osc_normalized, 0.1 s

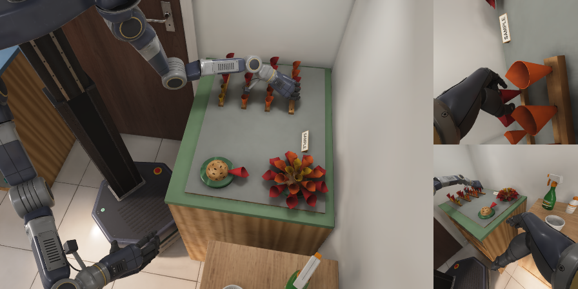R 501 -123 174, -55 42 -72, 52 85 10, 96, tips 15 -12 123, 21 106 124, 4 106 125, -13 107 122, -28 104 102. L 369 713 66, 8 74 -67, -99 13 2, 26, tips 15 -18 125, 15 -75 125, 6 -44 74, -10 -40 66, -21 -40 59. Base. Camera 899 -103 1066, -45 34 -83, 65 76 -5

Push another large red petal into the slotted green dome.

[0.000, 0.000, 0.000, 0.000, 0.000, 0.000, -1.00, 0.000, 0.000, 0.000, 0.000, 0.000, 0.000, 0.000, 0.000, 0.000, 0.000, 0.000, 0.000, 0.000, 0.000, 0.000, 0.000, -0.007, 0.006, 0.000, 0.000, 0.000, 0.81, 0.000, -0.019, 0.000, 0.000, 0.019, 0.000, 0.000, 0.000, 0.000, 0.000, 0.000, 0.000, 0.000, 0.000, 0.000, 0.000, 0.000, 0.000]
